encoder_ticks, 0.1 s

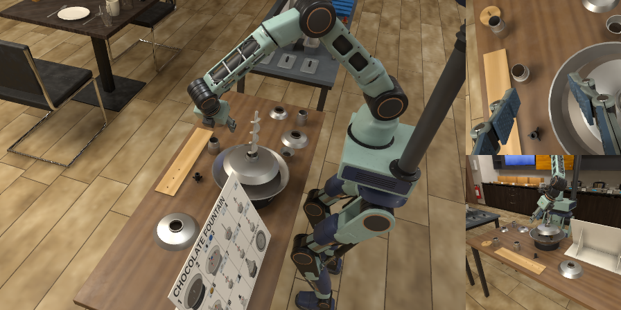R joints -20 42 11 90 -39 73 -41, 519 97 964, 1 -57 -82, -100 -1 0, 68. Torso joints 374. Base. Camera 166 1033 1777, 22 -69 -69, -94 -34 4
1816,2522,2169,3069,1604,2877,1579,68,374,0,0,2048

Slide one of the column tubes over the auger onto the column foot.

1866,2503,2148,3117,1580,2820,1549,68,374,0,0,2048
